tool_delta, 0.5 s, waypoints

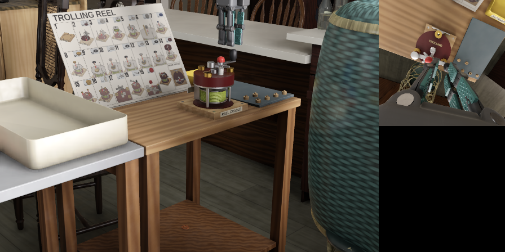R 118 268 1537, -1 100 0, 66 0 75, 24. Camera 473, 0 33 95, 100 -1 0

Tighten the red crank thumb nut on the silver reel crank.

R502461515500500487500
